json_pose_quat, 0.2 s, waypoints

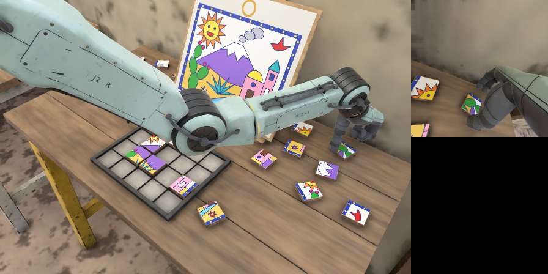R 741 -323 45, 0 0 -100, 95 -30 0, 75, tips 20 9 149, 31 103 150, 9 103 150, -13 48 79. Base. Camera -19 -452 674, 56 47 -68, 64 -76 0
{"arm": {"position": [0.741, -0.323, 0.045], "rotation": [0.000, -0.807, -0.591, 0.001], "gripper": 0.075, "thumb": [0.020, 0.009, 0.149], "index": [0.031, 0.103, 0.150], "middle": [0.009, 0.103, 0.150], "ring": [-0.013, 0.048, 0.079]}, "base": [0.000, 0.000, 0.000]}

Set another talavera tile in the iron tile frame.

{"arm": {"position": [0.741, -0.323, 0.044], "rotation": [-0.001, -0.807, -0.591, 0.001], "gripper": 0.074, "thumb": [0.020, 0.010, 0.149]}}
